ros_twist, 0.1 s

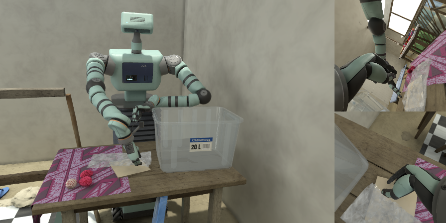R 621 -62 659, -59 42 -69, 76 -1 -65, 10, tips 13 23 104, 13 55 106, 5 37 62. L 380 -49 768, 60 -36 -71, -38 66 -65, 0, tips 11 -37 103, 19 -42 105, 3 -42 105. Camera 1529 -192 1109, -93 26 -24, 26 97 2

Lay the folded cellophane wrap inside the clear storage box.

right_twist: {linear: {x: 0.000, y: 0.000, z: 0.000}, angular: {x: 0.00, y: 0.00, z: 0.00}}
right_gripper: {position: 0.010}
right_thumb: {thumb_x: 0.000, thumb_y: 0.000, thumb_z: 0.000}
right_index: {index_x: 0.000, index_y: 0.000, index_z: 0.000}
right_middle: {middle_x: 0.000, middle_y: 0.000, middle_z: 0.000}
left_twist: {linear: {x: 0.000, y: 0.000, z: 0.000}, angular: {x: 0.00, y: 0.00, z: 0.00}}
left_gripper: {position: 0.000}
left_thumb: {thumb_x: 0.000, thumb_y: 0.000, thumb_z: 0.000}
left_index: {index_x: 0.000, index_y: 0.000, index_z: 0.000}
left_middle: {middle_x: -0.001, middle_y: 0.009, middle_z: 0.006}
